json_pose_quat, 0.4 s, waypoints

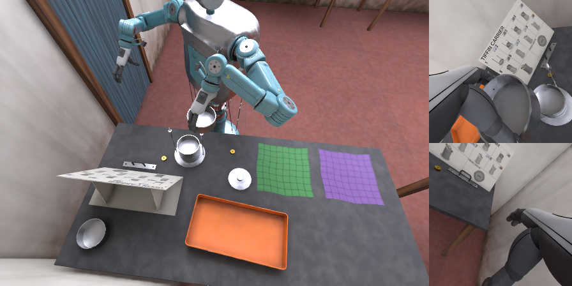R 420 -269 221, 0 -1 -100, 94 35 0, 96, tips 15 -33 110, 21 125 110, 4 127 111. L 372 298 332, -10 -4 -99, -96 -27 11, 96, tips 15 18 120, 21 -112 120, 4 -109 125. Base. Camera 674 700 965, -35 -37 -86, -74 67 2
{"right": {"position": [0.420, -0.269, 0.221], "rotation": [0.005, 0.572, 0.820, -0.003], "gripper": 0.096, "thumb": [0.015, -0.033, 0.110], "index": [0.021, 0.125, 0.110], "middle": [0.004, 0.127, 0.111]}, "left": {"position": [0.372, 0.298, 0.332], "rotation": [0.048, 0.797, -0.602, -0.028], "gripper": 0.096, "thumb": [0.015, 0.018, 0.120], "index": [0.021, -0.112, 0.120], "middle": [0.004, -0.109, 0.125]}, "base": [0.000, 0.000, 0.000]}

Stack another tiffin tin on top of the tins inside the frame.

{"right": {"position": [0.421, -0.269, 0.220], "rotation": [0.004, 0.572, 0.820, -0.002], "thumb": [0.015, -0.032, 0.110], "index": [0.021, 0.126, 0.110], "middle": [0.004, 0.126, 0.112]}, "left": {"position": [0.373, 0.298, 0.332], "rotation": [0.048, 0.797, -0.602, -0.030], "thumb": [0.015, 0.014, 0.121], "index": [0.021, -0.108, 0.121], "middle": [0.004, -0.100, 0.126]}, "base": [-0.052, -0.011, 0.110]}
